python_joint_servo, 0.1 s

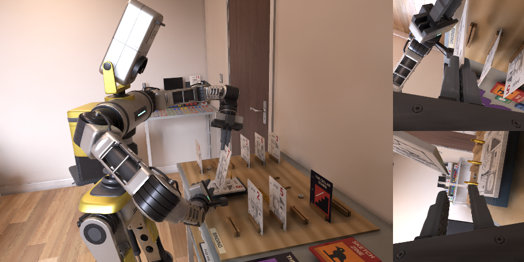R joints 66 36 -122 103 -123 -37 -116, 334 44 102, 12 99 -1, 39 -6 -92, 26. L joints 90 45 -83 110 -70 71 -7, 395 62 253, -9 -50 -86, 93 27 -25, 1. Torso joints 466. Base. Camera 470 -940 604, -17 95 -27, 99 16 -5
right.servo_j([1.149, 0.628, -2.135, 1.792, -2.144, -0.637, -2.027])
right.gripper.move(0.026)
left.servo_j([1.565, 0.782, -1.454, 1.917, -1.223, 1.242, -0.125])
left.gripper.move(0.001)
torso.move(0.466)
base.move(0.000, 0.000, 0.000)

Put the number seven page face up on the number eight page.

right.servo_j([1.131, 0.659, -2.113, 1.806, -2.193, -0.678, -2.120])
left.servo_j([1.482, 0.868, -1.417, 1.820, -1.055, 1.332, -0.330])
left.gripper.move(0.000)
